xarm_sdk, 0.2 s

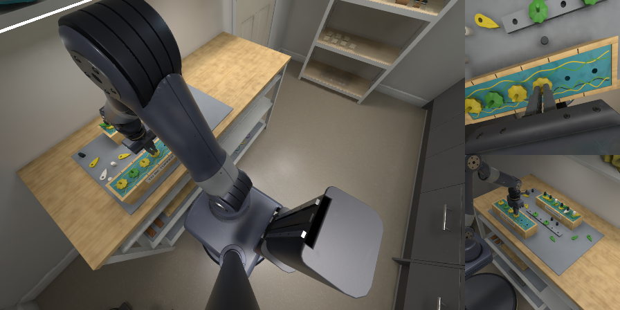R 437 27 106, 0 0 -100, 0 -100 0, 7. Base. Camera -22 101 674, 27 -39 -88, -82 -57 0
arm.set_servo_cartesian([437.2, 27.1, 105.8, -180.0, 0.1, -0.3])
arm.set_gripper_position(54)
base.move(0.0, 0.0, 0.0)

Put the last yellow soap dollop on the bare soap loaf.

arm.set_servo_cartesian([437.2, 27.1, 105.5, -180.1, 0.2, -0.3])
arm.set_gripper_position(139)
base.move(-0.1, 0.0, 0.0)
